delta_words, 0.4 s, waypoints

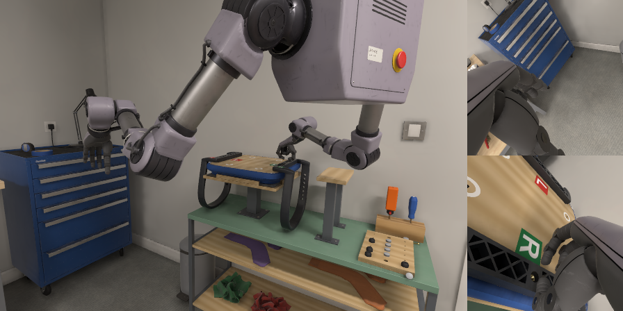R 276 238 1279, 12 97 21, -69 -7 72, 8, tips 15 30 109, 22 62 110, 5 43 74, -11 40 66, -27 37 59. L -437 197 852, 0 100 0, 55 0 -83, 96, tips 15 12 123, 26 -105 124, 5 -106 125, -16 -106 122, -40 -102 103. Base. Camera 1263, 0 17 99, 100 -2 0

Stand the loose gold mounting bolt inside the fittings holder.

R right 1 up 26 open 1t500500500i499500500m500500500r500500500l500500500 L right 0 B500500500
